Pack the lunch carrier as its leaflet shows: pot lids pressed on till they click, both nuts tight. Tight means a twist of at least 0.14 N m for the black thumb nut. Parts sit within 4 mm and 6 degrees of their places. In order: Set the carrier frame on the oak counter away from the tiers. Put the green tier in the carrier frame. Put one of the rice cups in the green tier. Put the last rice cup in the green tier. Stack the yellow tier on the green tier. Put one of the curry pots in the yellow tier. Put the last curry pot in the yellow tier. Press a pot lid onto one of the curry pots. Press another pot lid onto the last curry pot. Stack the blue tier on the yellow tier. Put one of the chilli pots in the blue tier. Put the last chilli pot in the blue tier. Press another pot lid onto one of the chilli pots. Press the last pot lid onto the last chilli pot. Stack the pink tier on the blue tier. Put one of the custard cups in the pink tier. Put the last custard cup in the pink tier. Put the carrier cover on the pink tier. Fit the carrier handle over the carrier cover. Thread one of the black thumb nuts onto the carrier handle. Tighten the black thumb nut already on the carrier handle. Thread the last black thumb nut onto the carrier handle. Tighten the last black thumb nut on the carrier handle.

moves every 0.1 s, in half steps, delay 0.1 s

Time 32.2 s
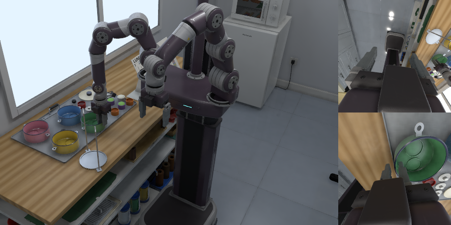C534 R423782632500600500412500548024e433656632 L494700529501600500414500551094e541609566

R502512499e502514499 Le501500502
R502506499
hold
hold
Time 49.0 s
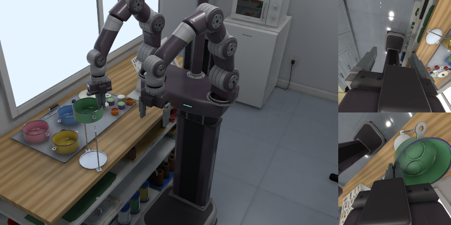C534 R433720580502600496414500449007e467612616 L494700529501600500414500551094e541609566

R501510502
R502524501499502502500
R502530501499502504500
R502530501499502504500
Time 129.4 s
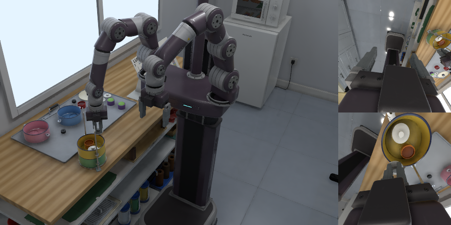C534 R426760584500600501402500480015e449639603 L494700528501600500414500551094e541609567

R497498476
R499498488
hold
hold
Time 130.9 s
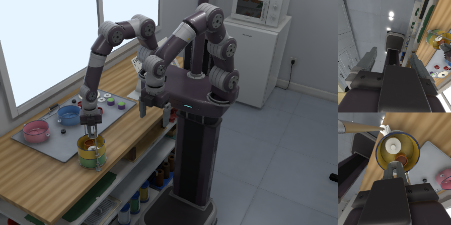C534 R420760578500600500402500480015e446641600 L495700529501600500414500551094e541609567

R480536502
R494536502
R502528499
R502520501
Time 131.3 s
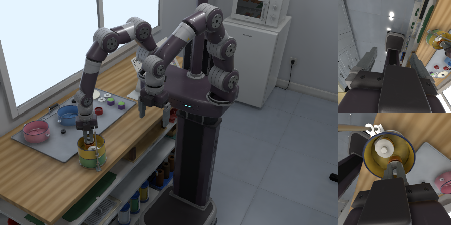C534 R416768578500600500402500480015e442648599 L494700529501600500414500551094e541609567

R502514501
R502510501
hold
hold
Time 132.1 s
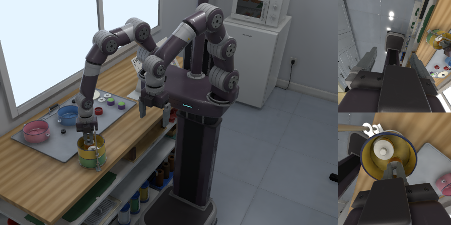C534 R416770578500600500402500480015e441650598 L494700529501600500414500551094e541609566

R502498501
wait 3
R502498501500500500514
hold
hold
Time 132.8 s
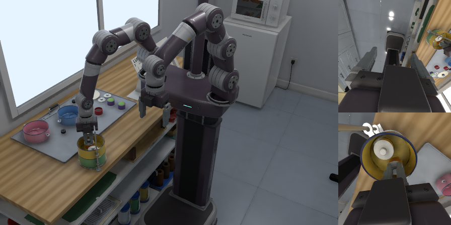C534 R416770578500600500402500480015e441650598 L494700529501600500414500551094e541609567

hold
hold
R502482501
R502464501
R506448500
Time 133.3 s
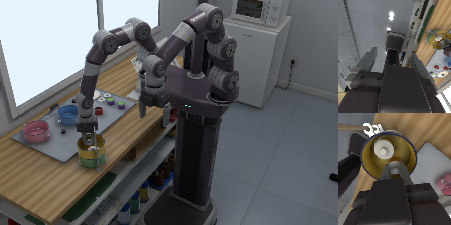C534 R416769578500600500402500480029e441649599 L494700529501600500414500551094e541609567

R513440501
R537456506
R560482514500502500500
R555506547502512499500
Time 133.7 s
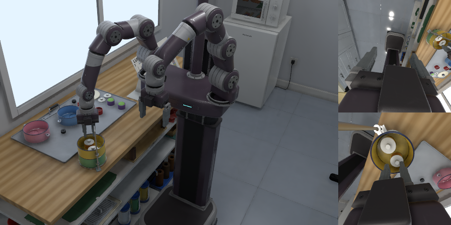C534 R419759579499600500402499480029e446640601 L494700529501600500414500551094e541609567

R534514586501522498500
R506520610499528498500
R483522617500530500500
R460522611502532499500
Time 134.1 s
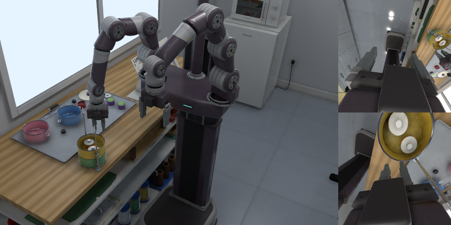C534 R426761594500600499400500493029e447638608 L495700528501600501414500551094e541609566

R441522600502530499500
R429522595502530501500
R422522592502530501500
R421522590502530501500
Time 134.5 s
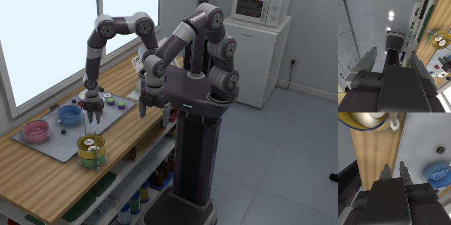C534 R415766616501600499401501515029e437643622 L494700529501600500414500551094e541609566

R421522590502530501500
R426520585503528503500
R434518577503524503500
R447514563502520501500
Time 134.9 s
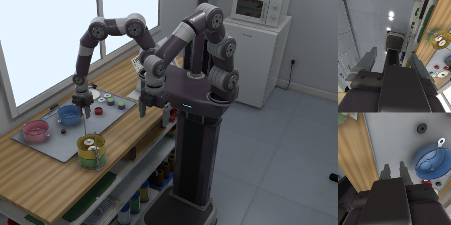C534 R399771634501600499407501536029e428650635 L494700529501600500414500551094e541609566

R458510549501516502500
R470506535501510502500
R481502522501506502500
R493500510
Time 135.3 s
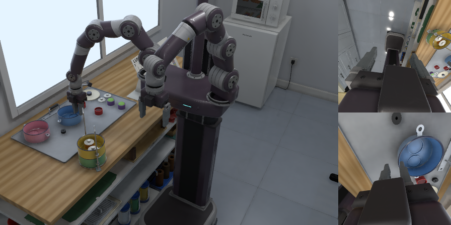C534 R390774645501600499412501547029e423656642 L494700529501600500414500551094e541609566

hold
hold
hold
R502498501
R502500501501500502495
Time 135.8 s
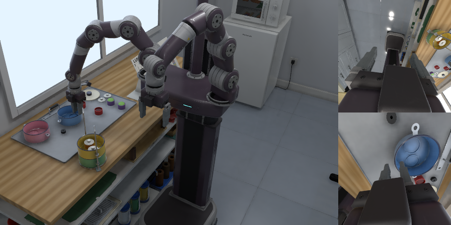C534 R388775647500600500412501548029e423656643 L494700529501600500414500551094e541609566

R501514502
R501534502
R501544502502500499500
R501544502
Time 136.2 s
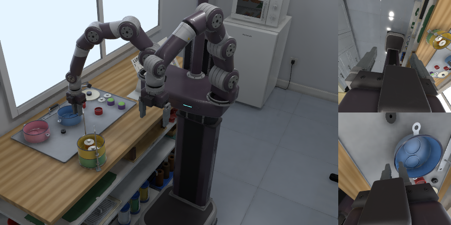C534 R388778647500600500412500548024e422660643 L494700529501600500414500551094e541609566

R502532501501500502500
R504520501
hold
R502500499
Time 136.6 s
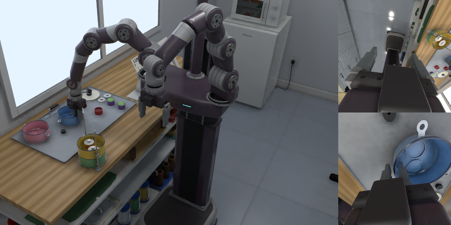C534 R388786647500600500412500548024e420666643 L494700529501600500414500551094e541609566

hold
hold
R502498501500500500476
hold
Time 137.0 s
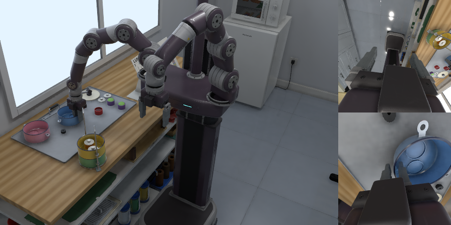C534 R388786647500600500412499548023e420666643 L494700529501600500414500551094e541609566

hold
hold
R502496501
R502482501
R502460501
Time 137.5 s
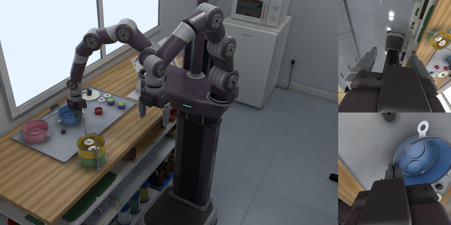C534 R388786647500600500412500548007e420666643 L494700529501600500414500551094e541609566

R502436499
R504418499
R504410499
R503408497
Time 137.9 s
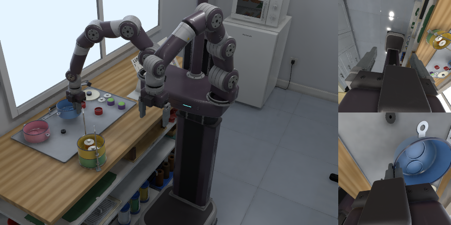C534 R388772647499600501412499548007e423656643 L494700529501600500414501551094e541609566

R511406487499496498500
R520404474499492498500
R532408458499482498500
R543414444498470501500
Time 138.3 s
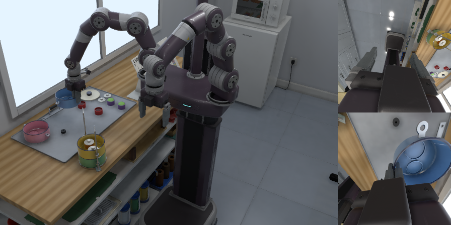C534 R391753643500600501410499544007e431641640 L494700529501600500414501551094e541609566

R552422432498464501500
R556426424499464498500
R557428422499464498500e568452467
R557428422499464498500e572456474
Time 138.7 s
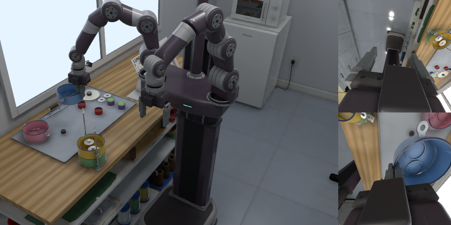C534 R401737628499600501402499521007e444627633 L494700529501600500414501551094e541609566

R559428421498462499500e570458476
R559428421498462499500e559452479 Le499498498
R559436421498464499500e546452479 Le500502500
R560448419499464498500e540460480 Le502504501
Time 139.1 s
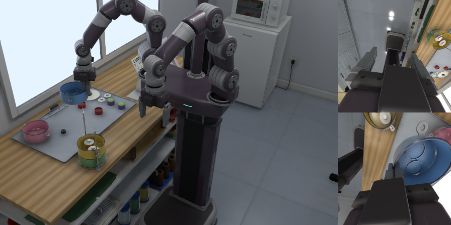C534 R412722611499600501400499493007e458617627 L494700529501600500414501551094e541609566

R560466419499464498500e531474479 Le502504501
R560482419498462499500e522482475 Le502504501
R558498424498466499500
R551510430498470499500
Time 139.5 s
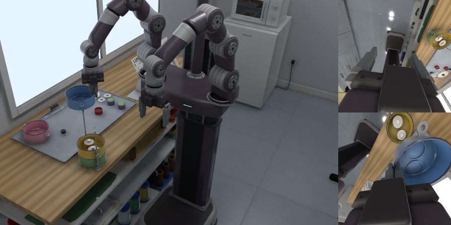C534 R424716594500600501406500467007e465610622 L494700529501600500414500551094e541609567

R542516443498476501500
R532516458498482501500
R520510476498488501500
R513506486
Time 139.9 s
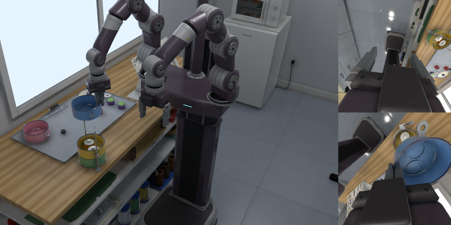C534 R432720582500600501412500452007e466612616 L494700528501600500414500551094e541609567

R507502494498498501500
hold
hold
R500510500499498502500
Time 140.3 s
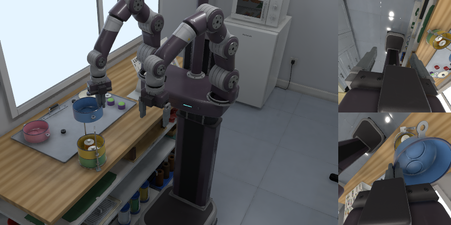C534 R433721581500600500413500451007e466612615 L494700529501600500414500551094e542609567

R498522501
R498530501499498502500
R500530500497498503500
R501530502
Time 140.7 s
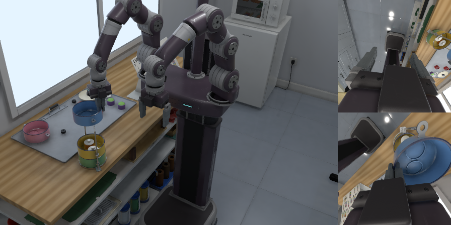C534 R432726581499600500414499450007e464614613 L494700529501600500414500551094e541609567

R502526501
R502524501
R502520501
R502516501
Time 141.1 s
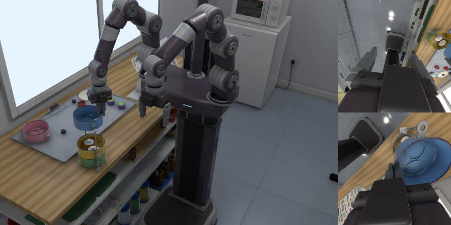C534 R432732581499600499414498449007e461617610 L494700529501600500414500551094e542609567

R502512501
hold
hold
hold
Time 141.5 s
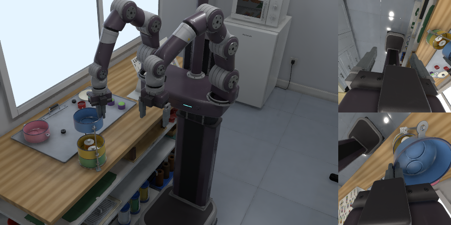C534 R432735581499600499414498449007e460619609 L494700529501600500414500551094e542609567

R502498501
R501502502
R501516502
R502536499
R502558499501500502500
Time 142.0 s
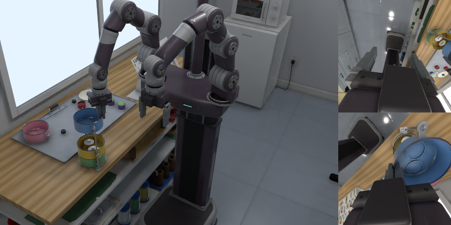C534 R432736581499600499414498449007e459620608 L494700529501600500414500551094e542609567

R501570502
R501570502
R501562502
R501546502
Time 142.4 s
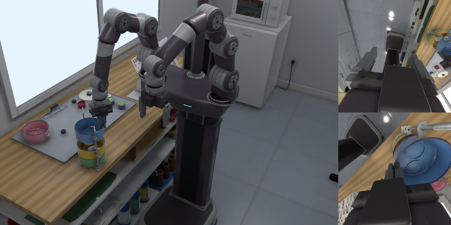C534 R432751581499600499414499449007e452629601 L494700529501600500414500551094e542609567

R501530502
R501520502
R501514502
hold
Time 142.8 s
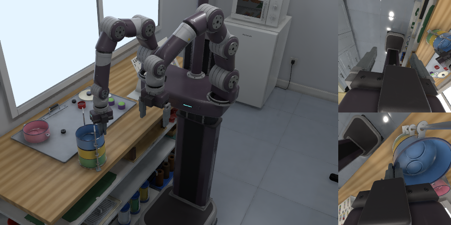C534 R432759581498600499414498449007e449635597 L494700529501600500414500551094e542609567

hold
R500500500500500500540
R500500500500500500540
R502500501500500500538
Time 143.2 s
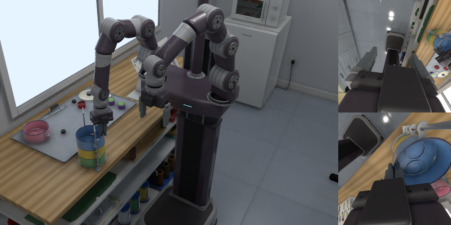C534 R432760581498600499414498449022e448636597 L495700529501600500414500551094e542609567

hold
hold
hold
R502494501
